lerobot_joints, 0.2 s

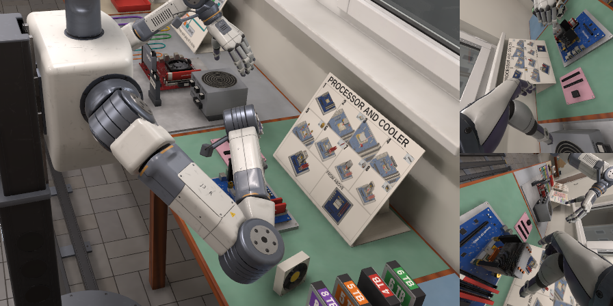R joints 44 48 -56 135 -132 61 157, 446 -70 171, 57 1 -82, 3 100 3, 71, tips 15 -12 123, 15 104 124, 7 44 75, -10 40 68, -22 39 63. L joints 35 48 -10 116 74 -89 -40, 519 270 243, 32 12 -94, -34 94 0, 96, tips 15 12 123, 21 -106 124, 4 -107 125, -12 -107 122, -27 -103 103. Torso joints 668. Camera -166 -1168 1008, 37 74 -56, 92 -39 8
{"right_j1.pos": 44.5, "right_j2.pos": 48.2, "right_j3.pos": -55.6, "right_j4.pos": 135.2, "right_j5.pos": -131.8, "right_j6.pos": 61.3, "right_j7.pos": 156.8, "right_grip.pos": 74, "right_thumb_x.pos": 15.1, "right_thumb_y.pos": -12.1, "right_thumb_z.pos": 123.1, "right_index_x.pos": 15.1, "right_index_y.pos": 104.0, "right_index_z.pos": 124.3, "right_middle_x.pos": 6.5, "right_middle_y.pos": 43.5, "right_middle_z.pos": 75.2, "right_ring_x.pos": -10.2, "right_ring_y.pos": 40.0, "right_ring_z.pos": 67.7, "right_little_x.pos": -21.9, "right_little_y.pos": 39.2, "right_little_z.pos": 62.8, "left_j1.pos": 34.8, "left_j2.pos": 48.1, "left_j3.pos": -10.3, "left_j4.pos": 115.6, "left_j5.pos": 74.4, "left_j6.pos": -89.4, "left_j7.pos": -39.6, "left_grip.pos": 100, "left_thumb_x.pos": 14.9, "left_thumb_y.pos": 12.3, "left_thumb_z.pos": 122.9, "left_index_x.pos": 20.9, "left_index_y.pos": -105.5, "left_index_z.pos": 124.0, "left_middle_x.pos": 4.2, "left_middle_y.pos": -106.6, "left_middle_z.pos": 125.2, "left_ring_x.pos": -12.3, "left_ring_y.pos": -106.7, "left_ring_z.pos": 121.8, "left_little_x.pos": -27.4, "left_little_y.pos": -102.8, "left_little_z.pos": 103.0, "t1.pos": 667.9}

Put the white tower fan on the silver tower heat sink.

{"right_j1.pos": 44.5, "right_j2.pos": 48.2, "right_j3.pos": -55.6, "right_j4.pos": 135.2, "right_j5.pos": -131.8, "right_j6.pos": 61.3, "right_j7.pos": 156.7, "right_grip.pos": 74, "right_thumb_x.pos": 15.1, "right_thumb_y.pos": -12.2, "right_thumb_z.pos": 123.2, "right_index_x.pos": 15.7, "right_index_y.pos": 106.0, "right_index_z.pos": 124.0, "right_middle_x.pos": 6.4, "right_middle_y.pos": 43.1, "right_middle_z.pos": 75.3, "right_ring_x.pos": -9.8, "right_ring_y.pos": 40.0, "right_ring_z.pos": 66.6, "right_little_x.pos": -20.8, "right_little_y.pos": 39.8, "right_little_z.pos": 60.2, "left_j1.pos": 34.8, "left_j2.pos": 48.1, "left_j3.pos": -10.3, "left_j4.pos": 115.6, "left_j5.pos": 74.4, "left_j6.pos": -89.4, "left_j7.pos": -39.6, "left_grip.pos": 100, "left_thumb_x.pos": 15.0, "left_thumb_y.pos": 12.8, "left_thumb_z.pos": 122.7, "left_index_x.pos": 20.8, "left_index_y.pos": -105.6, "left_index_z.pos": 123.9, "left_middle_x.pos": 4.3, "left_middle_y.pos": -106.6, "left_middle_z.pos": 125.1, "left_ring_x.pos": -12.5, "left_ring_y.pos": -106.3, "left_ring_z.pos": 121.7, "left_little_x.pos": -28.2, "left_little_y.pos": -104.4, "left_little_z.pos": 102.1, "t1.pos": 667.9}
